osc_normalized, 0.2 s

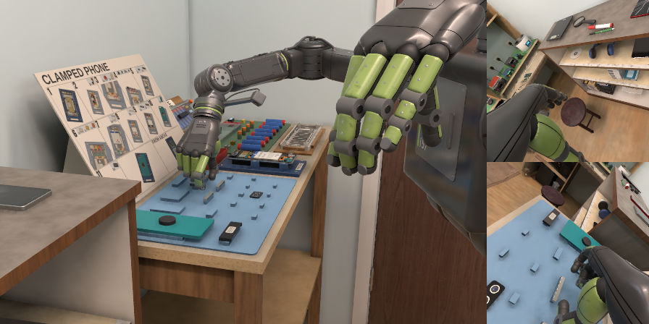R 471 -203 34, -1 0 -100, 29 96 0, 30, tips 16 16 107, 16 78 107, 6 44 74, -10 40 66, -22 39 60. L 297 370 276, 0 0 -100, -83 -55 0, 96, tips 15 12 123, 21 -106 124, 4 -106 125, -13 -107 122, -28 -104 102. Base. Camera 439 792 388, -4 -96 -29, -100 4 1

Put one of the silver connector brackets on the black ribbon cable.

[0.001, -0.001, -0.021, 0.000, 0.000, 0.000, 0.37, 0.000, 0.000, 0.000, 0.000, 0.000, 0.000, 0.000, 0.000, 0.000, 0.000, 0.000, 0.000, 0.000, 0.000, 0.000, 0.000, -0.002, 0.001, 0.000, 0.000, 0.000, -1.00, 0.000, 0.000, 0.000, 0.000, 0.000, 0.000, 0.000, 0.000, 0.000, 0.000, 0.000, 0.000, 0.000, 0.000, 0.000, 0.000, 0.000, 0.000]
